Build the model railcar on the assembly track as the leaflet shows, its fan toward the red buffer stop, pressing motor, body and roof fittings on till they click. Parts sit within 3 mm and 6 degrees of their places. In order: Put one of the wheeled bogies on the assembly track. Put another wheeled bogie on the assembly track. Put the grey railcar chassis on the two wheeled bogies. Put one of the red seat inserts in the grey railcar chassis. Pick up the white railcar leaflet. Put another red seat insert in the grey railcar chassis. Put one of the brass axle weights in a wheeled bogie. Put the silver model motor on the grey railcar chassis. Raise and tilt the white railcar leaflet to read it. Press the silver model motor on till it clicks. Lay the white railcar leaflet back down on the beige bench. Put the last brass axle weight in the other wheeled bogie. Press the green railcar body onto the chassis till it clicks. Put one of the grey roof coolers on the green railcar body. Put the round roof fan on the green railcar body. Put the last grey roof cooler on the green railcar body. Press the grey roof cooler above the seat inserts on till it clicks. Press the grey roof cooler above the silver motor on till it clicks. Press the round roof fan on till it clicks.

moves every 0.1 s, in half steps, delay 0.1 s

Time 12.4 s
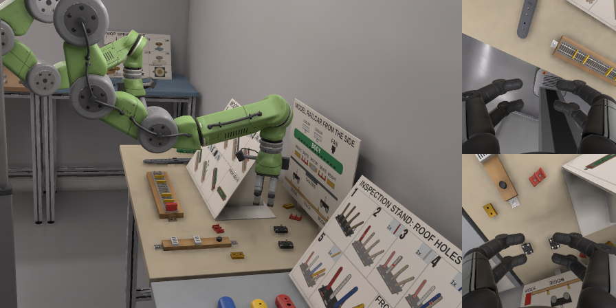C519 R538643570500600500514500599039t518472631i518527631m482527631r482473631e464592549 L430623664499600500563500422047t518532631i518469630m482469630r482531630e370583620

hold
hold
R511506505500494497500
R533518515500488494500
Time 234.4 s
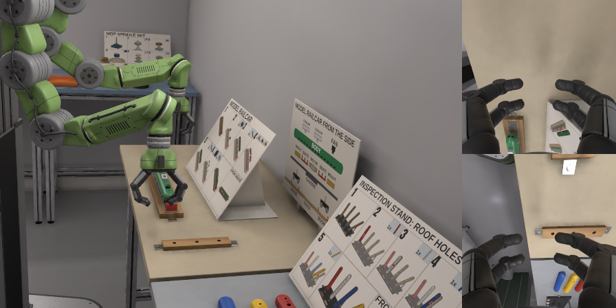C519 R467644550507597476596500527046t518469631i518531631m482531631r482469631e392608581 L462645709501600500596499527045t518531631i518469630m482469631r482530630e387591689

R495494435
R496494456
R496496474
R498498489
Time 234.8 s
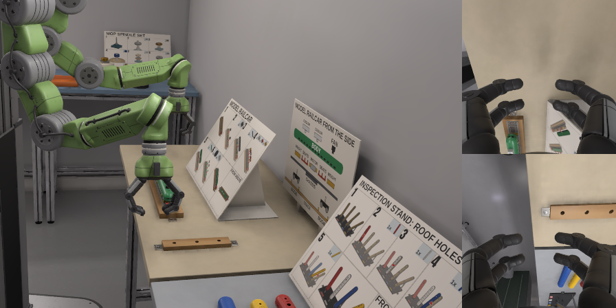C519 R466644537507597475596500527046t518469631i518531631m482531631r482469631e394608579 L462645708501600500596499527045t518531631i518469630m482469631r482530630e387591689

hold
hold
hold
hold
R498498501
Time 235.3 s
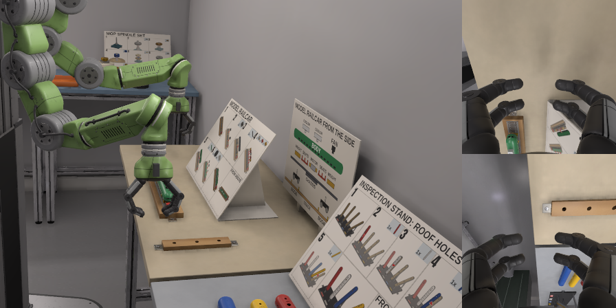C519 R467644536507597475596500527046t518469631i518531631m482531631r482469631e394608578 L462645708501600500596499527045t518531631i518469630m482469631r482530630e387591689

R499498504
hold
hold
hold
hold
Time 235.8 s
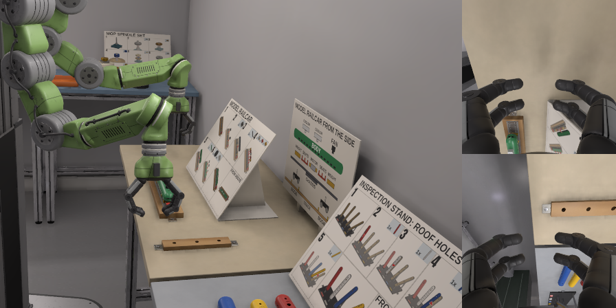C519 R467643537507597475596500527046t518469631i518531631m482531631r482469631e394608579 L462645709501600500596499527045t518531631i518469630m482469631r482530630e387591689

hold
hold
hold
hold
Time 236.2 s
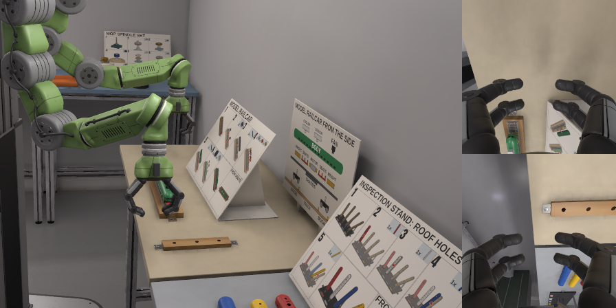C519 R467643537507597475596500527046t518469631i518531631m482531631r482469631e394608579 L462645708501600500596499527045t518531631i518469630m482469631r482530630e387591689

hold
hold
hold
hold
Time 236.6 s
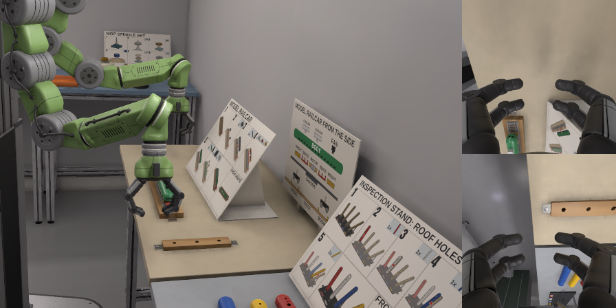C519 R467643537507597475596500527046t518469631i518531631m482531631r482469631e394608579 L462645708501600500596499527045t518531631i518469630m482469631r482530630e387591689

done
